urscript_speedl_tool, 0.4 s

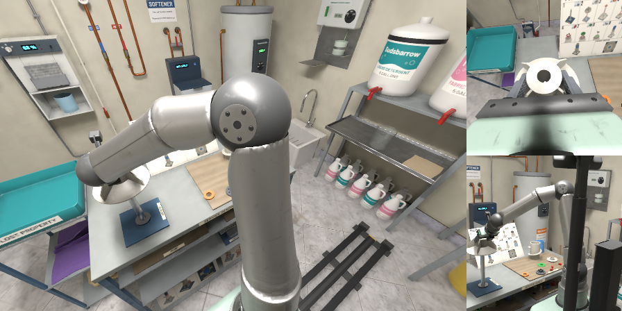R -384 424 431, -42 64 64, 84 0 55, 68. Base. Camera 736, 0 65 76, 100 0 0

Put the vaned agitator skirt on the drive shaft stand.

speedl(in_tool([-0.116, 0.000, 0.098, 0.00, 0.00, 0.00]), a=5)
rq_move(122)
set_base([0.000, 0.000, 0.000])
